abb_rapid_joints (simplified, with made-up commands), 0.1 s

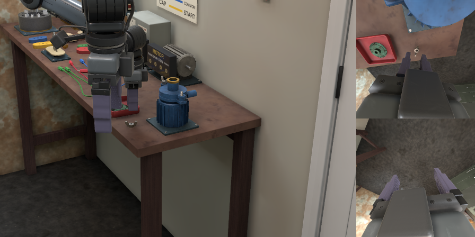R joints -34 98 14 101 -69 3 105, 363 -552 1175, 0 0 -100, 0 -100 0, 94. L joints -14 8 -24 96 -4 -80 43, 301 130 894, 0 1 -100, 24 -97 -1, 28. Torso joints 769. Base. Camera 557 -1520 1622, -6 90 -42, 100 8 1
T_ROB_R: MoveAbsJ [-34.3,98.4,14.5,100.8,-69.0,3.1,104.9], v10, fine, tool0;
T_ROB_R: g_MoveTo 94.0;
T_ROB_L: MoveAbsJ [-14.1,7.7,-23.9,95.9,-4.2,-80.2,42.9], v10, fine, tool0;
T_ROB_L: g_MoveTo 28.0;
Set_torso [768.7];
Set_base [0.0,0.0,0.0];

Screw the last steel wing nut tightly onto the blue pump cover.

T_ROB_L: MoveAbsJ [-13.4,7.3,-24.3,91.4,-4.7,-76.2,42.1], v200, fine, tool0;
Set_base [0.0,-0.1,0.0];
